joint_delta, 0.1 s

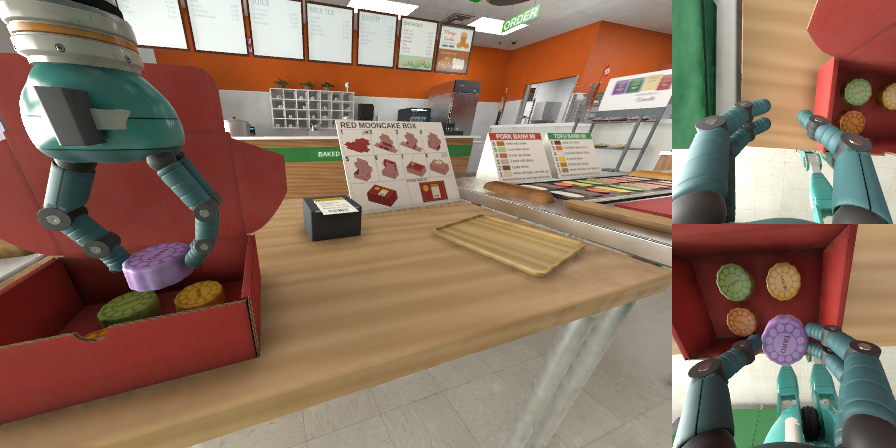R joints 101 22 -75 86 -90 87 -5, 430 80 122, 6 1 -100, -1 -100 -1, 46, tips 0 -32 146, 12 30 147, -12 32 146. L joints 69 87 -55 120 -99 76 -37, 455 317 143, 31 0 -95, 1 -100 0, 29, tips 0 24 146, 12 -22 146, -12 -22 146. Torso joints 477. Base. Head -17 22. Camera 197 -28 228, 89 -27 -38, -30 -96 0

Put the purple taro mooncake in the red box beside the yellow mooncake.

R492500495503493493501485t500503500i500498500m500498500 L500500500500500500500501t500499500i500500500m500500500 B500500500
